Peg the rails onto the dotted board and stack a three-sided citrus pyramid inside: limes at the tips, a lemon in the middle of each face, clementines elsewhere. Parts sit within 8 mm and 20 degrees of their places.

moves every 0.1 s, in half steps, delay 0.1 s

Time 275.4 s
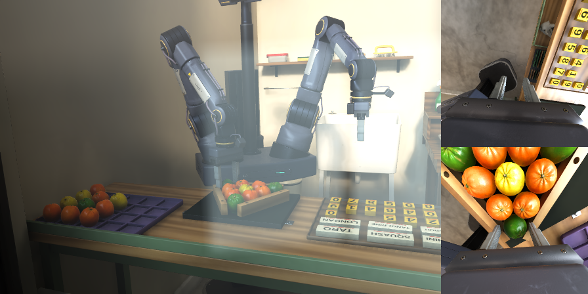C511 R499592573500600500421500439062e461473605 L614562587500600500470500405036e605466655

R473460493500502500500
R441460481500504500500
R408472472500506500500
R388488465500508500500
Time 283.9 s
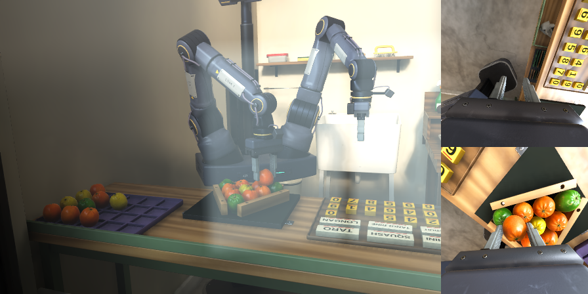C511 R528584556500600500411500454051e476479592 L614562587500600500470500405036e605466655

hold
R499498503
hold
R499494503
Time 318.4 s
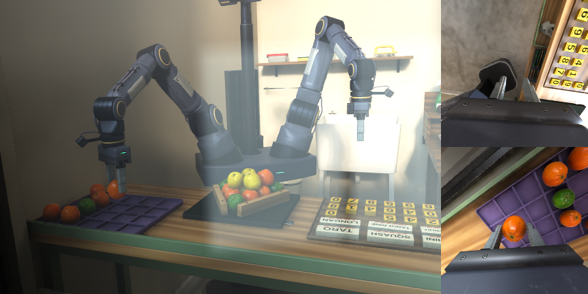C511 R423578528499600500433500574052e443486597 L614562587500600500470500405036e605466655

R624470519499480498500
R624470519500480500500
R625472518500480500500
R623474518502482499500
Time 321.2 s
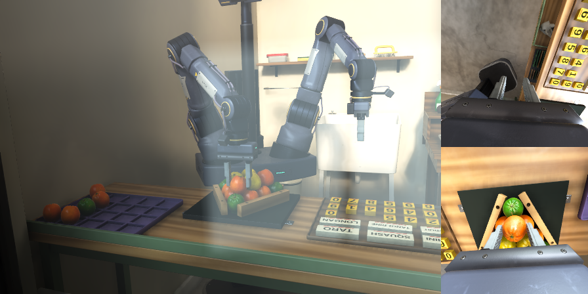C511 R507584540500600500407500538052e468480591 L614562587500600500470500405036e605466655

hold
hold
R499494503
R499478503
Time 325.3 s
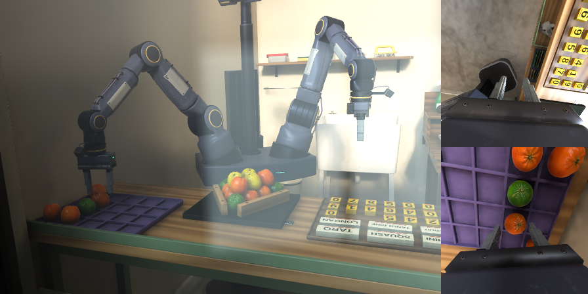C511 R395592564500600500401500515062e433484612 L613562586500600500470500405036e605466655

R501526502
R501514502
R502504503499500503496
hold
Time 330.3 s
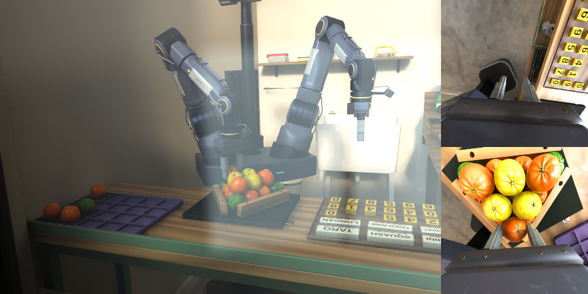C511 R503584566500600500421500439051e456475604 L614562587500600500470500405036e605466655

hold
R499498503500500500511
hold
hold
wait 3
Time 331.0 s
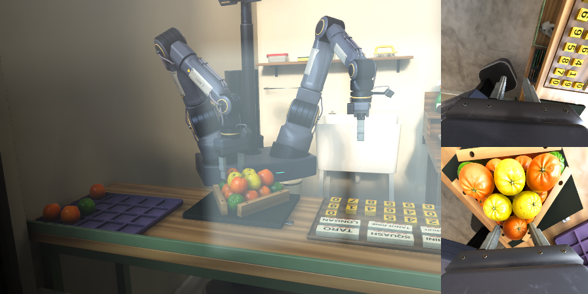C511 R503584567500600500421500439062e456475605 L614562587500600500470500405036e605466655

R498490501
R499472503
R484454504500502500500
R457444509500506500500
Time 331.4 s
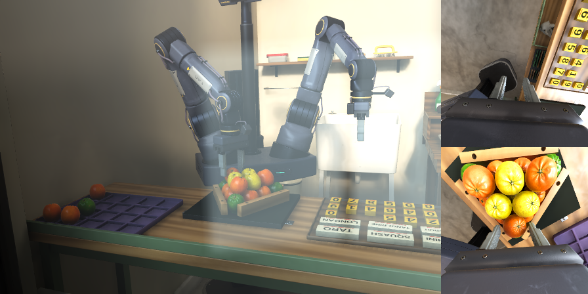C511 R503580567500600500421500439062e456474606 L614562586500600500470500405036e605466655

R424452516500512500500
R396472520500516500500
R381492522500518500500
R377502522500518500500
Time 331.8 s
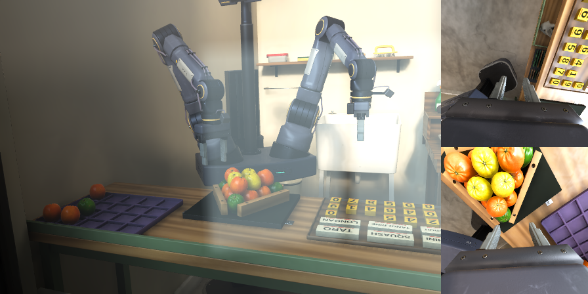C511 R486572569500600500416500446062e452470622 L614562587500600500470500405036e605466655

R377506522500518500500
R377510522500518500500
R378512524501520502500
R375516523499520503500
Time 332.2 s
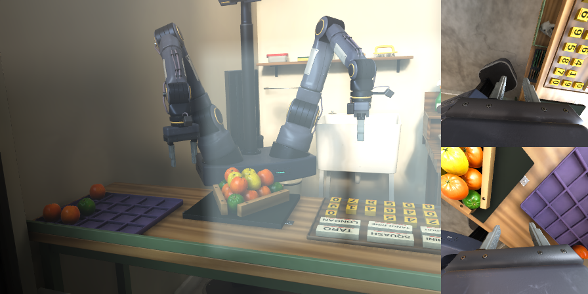C511 R461574574501600500409501458062e451468635 L614562587500600500470500405036e605466655

R375520523499520503500
R378522521498518501500
R377522522500518500500
R377522522501520502500
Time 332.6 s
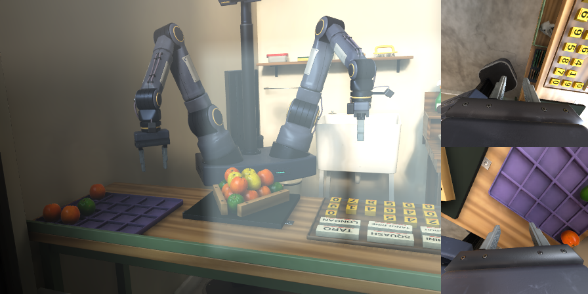C511 R435578578501600499404501471062e451468635 L614562587500600500470500405036e605466655

R378522524501520502500
R379522523501520502500
R379522523498518501500
R383522521498518501500
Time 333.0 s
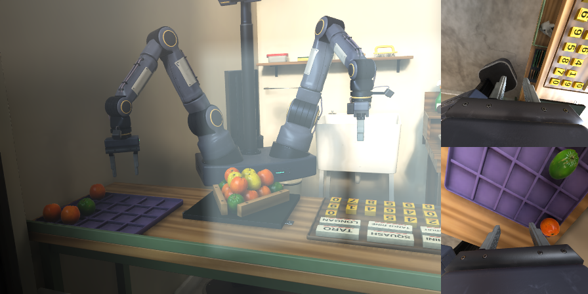C511 R410583582501600500401501485062e446471628 L614562587500600500470500405036e605466655

R394520519501516502500
R412516515501514502500e459530480
R438510512498510501500
R462504510498506501500
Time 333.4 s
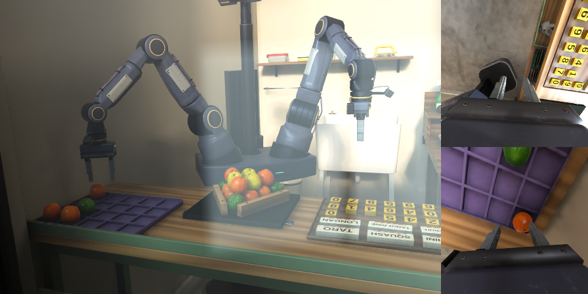C511 R389587586500600500400501495062e437477622 L613562586500600500470500405036e605466655

R484500504
R497500502
hold
R501498502
R501498502500502500500
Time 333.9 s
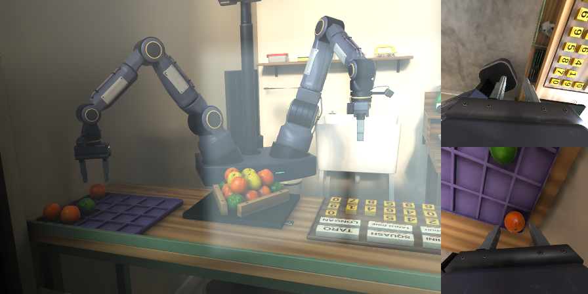C511 R385588586500600500400500497062e435479621 L613562586500600500470500405036e605466655

hold
R501498502500500500500
hold
R501500502
R501510502
R501524502
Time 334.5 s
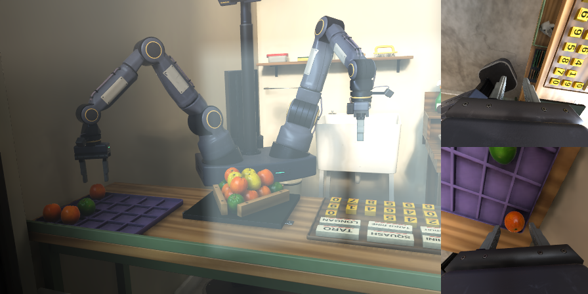C511 R385588586500600500400500497062e435479621 L613562587500600500470500405036e605466655

R502534503
R502538503500500500496
R502534503
R501528502
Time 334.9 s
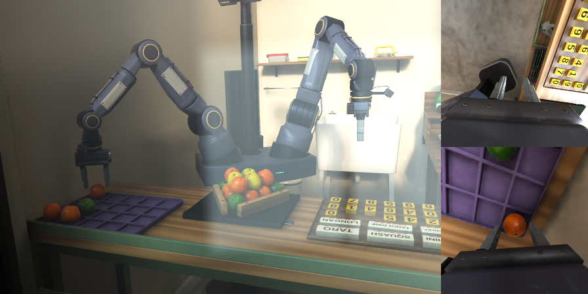C511 R385594586500600500400500497062e432482619 L613562586500600500470500405036e605466655

R501514502
hold
hold
R501496502500500500496
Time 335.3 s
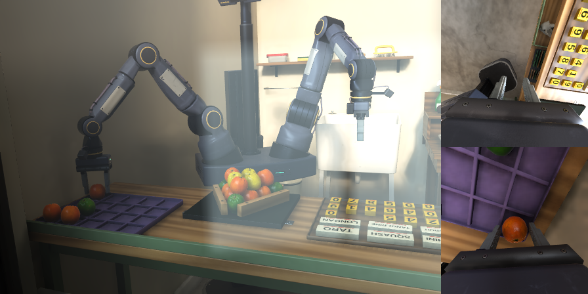C511 R385598586500600500400500497058e430484617 L613562586500600500470500405036e605466655

hold
R501498502500500500496
hold
R501498502498500501496
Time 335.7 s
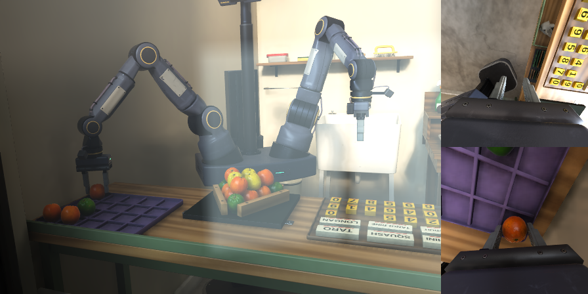C511 R385598586500600500400500497053e430484617 L613562586500600500470500405036e605466655

hold
R501498502500500500496
hold
hold
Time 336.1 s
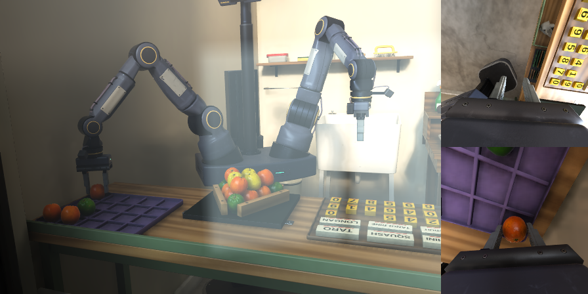C511 R385598586500600500400500497052e430484617 L613562587500600500470500405036e605466655

hold
hold
R502496503
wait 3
R501484502
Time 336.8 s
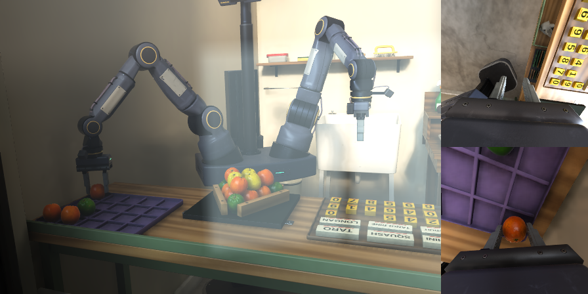C511 R385598587500600500400500497052e430483617 L613562586500600500470500405036e605466655

R504466500
R515440498
R534424495500498500500
R570426486
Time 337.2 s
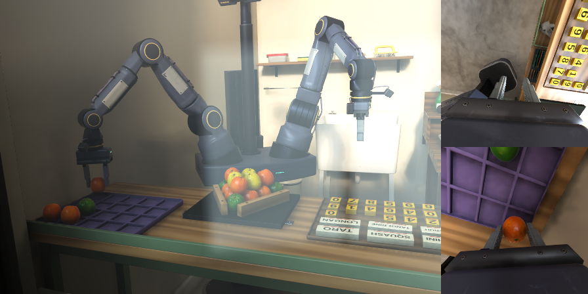C511 R387590586500600500400500497052e434480620 L613562586500600500470500405036e605466655

R603442478500496500500
R623456474
R628464473500496500500
R629468472
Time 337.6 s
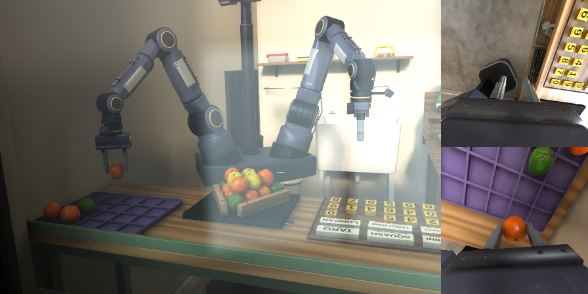C511 R408579581500600500400500495052e445471628 L614562587500600500470500405036e605466655

R629470472
R628470473499498498500
R629470472499496498500
R631470471499496498500
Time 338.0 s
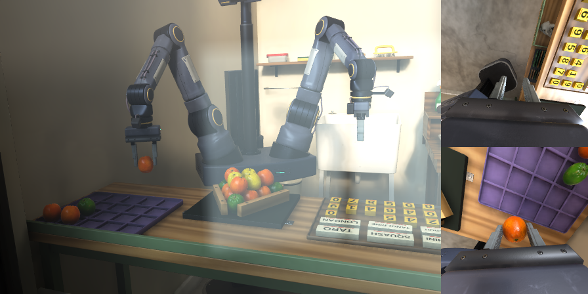C511 R435572575499600500400499493052e452468636 L614562586500600500470500405036e605466655

R631470471502496499500
R629470472
R627472472499498498500
R631472471499496498500
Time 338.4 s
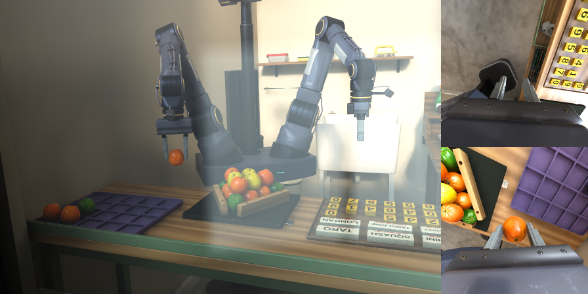C511 R462567569499600500400499491052e452468636 L614562586500600500470500405036e605466655

R627476472
R631480471
R633486471499498498500
R631492471499496498500
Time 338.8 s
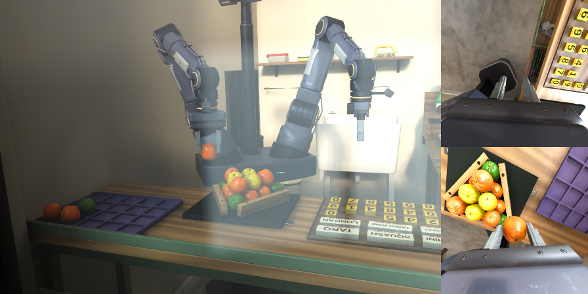C511 R489562563499600500401499489052e452469625 L614562586500600500470500405036e605466655

R628498473e531522404
R620508476499498498500e539526407
R604520477499498498500
R568536486
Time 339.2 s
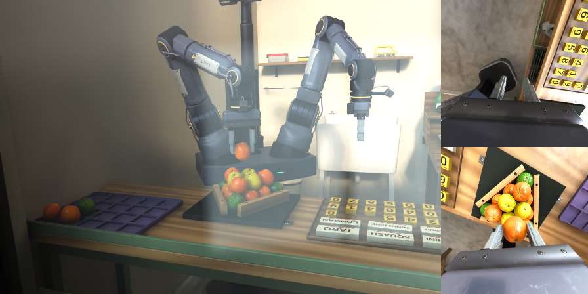C511 R514563557500600500401500487052e458473606 L614562586500600500470500405036e605466655

R531544494
R504540500
R498530501
R497516502
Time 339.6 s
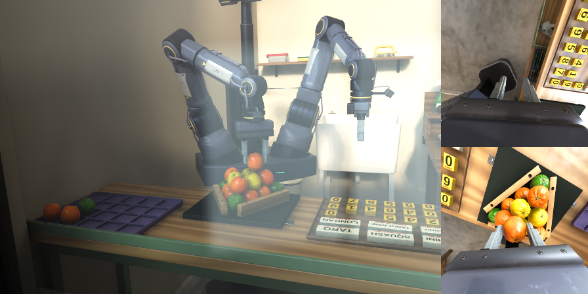C511 R521571555500600500401500487052e464477597 L614562587500600500470500405036e605466655

hold
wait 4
R498500501
hold
hold
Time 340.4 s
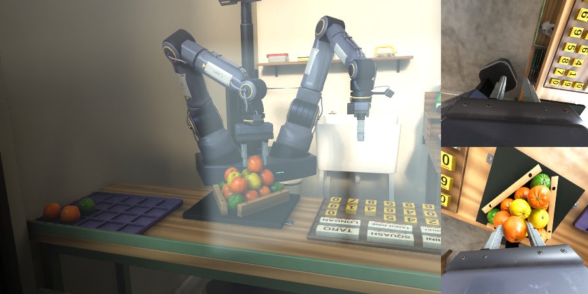C511 R521573555500600500401500486052e464478596 L614562587500600500470500405036e605466655

hold
R499498503500500500510
hold
hold
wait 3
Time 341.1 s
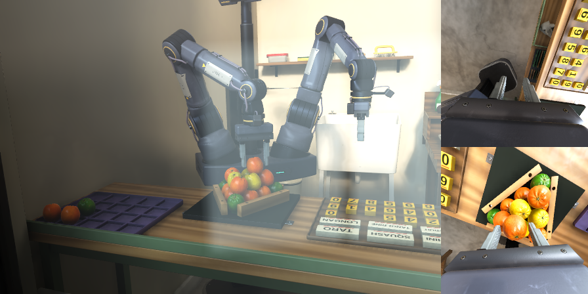C511 R521573555500600500401500486062e464478596 L614562587500600500470500405036e605466655

R498488501
R497470502
R479452500500498500500
R448442493
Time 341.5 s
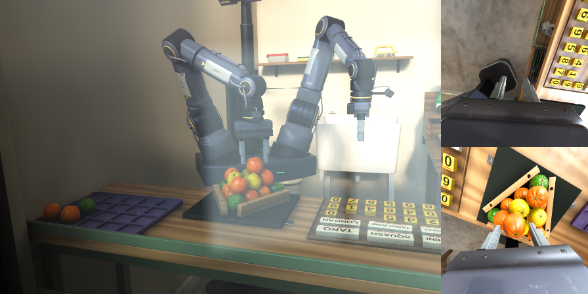C511 R520569555500600500401500486062e464477597 L614562586500600500470500405036e605466655

R410452487500498500500
R382474482500496500500
R369496480
R365506478500496500500
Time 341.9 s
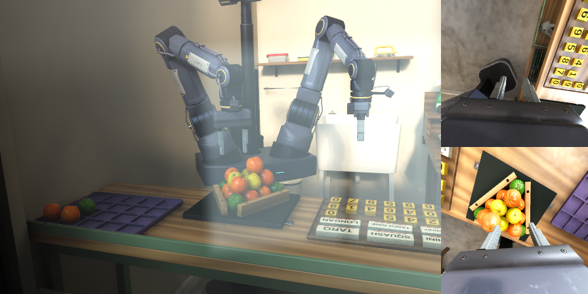C511 R501561552500600500401500484062e456474607 L614562587500600500470500405036e605466655

R368512478500496500500
R368516478500496500500
R369522480501496502500
R366528479499496503500
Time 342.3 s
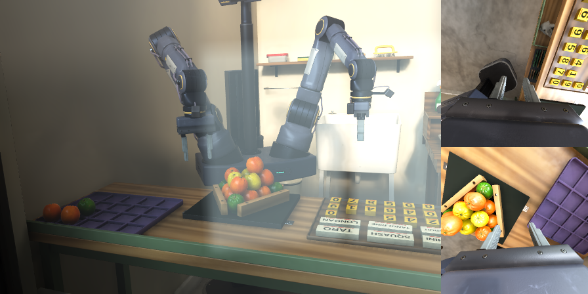C511 R474564547501600500402501481062e450473614 L614562587500600500470500405036e605466655

R369532480498496501500e470518492
R374530480500496500500
R371532479500496500500
R374532480498496501500
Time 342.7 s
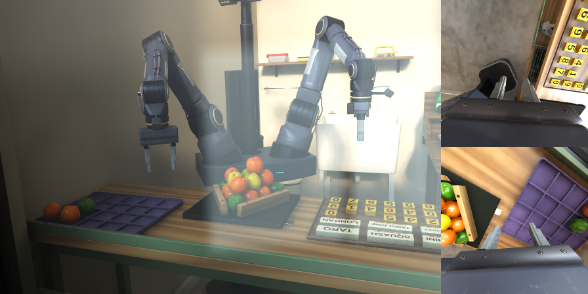C511 R446571543501600500402501479062e444476613 L614562587500600500470500405036e605466655

R374532480498496501500
R374532480499496503500
R374532480499496503500
R374530480498496501500
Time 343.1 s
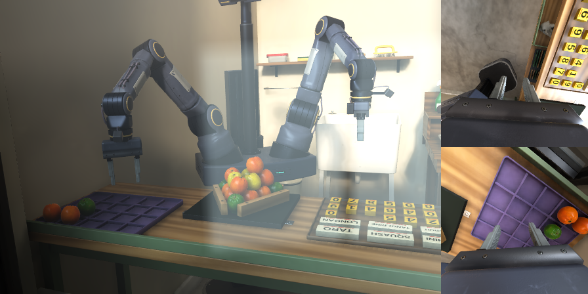C511 R420578538500600500403500476062e437483608 L613562587500600500470500405036e605466655

R374530480500496500500
R375530479e449576467
R391528482498496501500
R410522487
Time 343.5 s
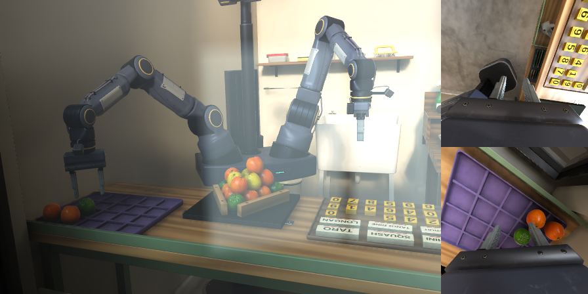C511 R394584533501600500404501473062e427497600 L613562586500600500470500405036e605466655

R438514492
R467506494
R485502497
hold
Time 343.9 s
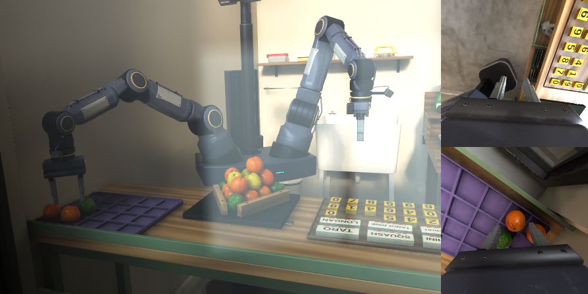C511 R382588531501600500404501472062e421508596 L613562586500600500470500405036e605466655

hold
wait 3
R505496501
hold
hold
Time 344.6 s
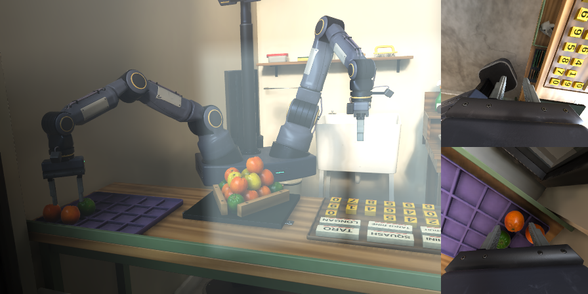C511 R382588531500600500404500472062e421508596 L613562586500600500470500405036e605466655

hold
R501510502
R501524502
R502536503
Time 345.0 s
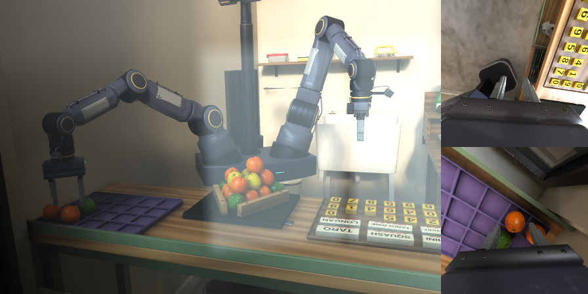C511 R382589531500600499404500472062e421508596 L613562587500600500470500405036e605466655

R502536503501498502496
R502534503
R501526502500500500500
R501514502500502500496
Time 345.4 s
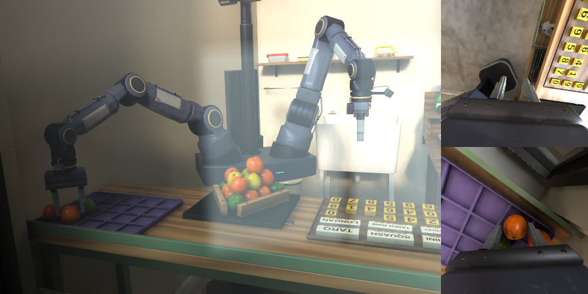C511 R382597531500600500404500471058e420511595 L613562586500600500470500405036e605466655

hold
R502498503500500500496
hold
R501498502500500500496
